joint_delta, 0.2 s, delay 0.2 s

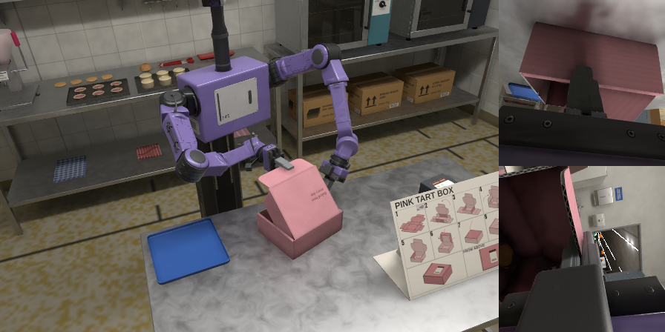R joints 71 21 67 124 -154 -140 68, 451 -13 1064, 100 1 1, -1 0 100, 6. L joints 121 7 9 95 -145 41 39, 507 99 929, 1 -59 -81, 100 1 0, 0. Torso joints 839. Base. Camera 1356 -783 1838, -70 47 -54, 59 81 -7

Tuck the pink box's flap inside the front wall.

R509442397388471407655510 L488489497490499497507500 B500500500
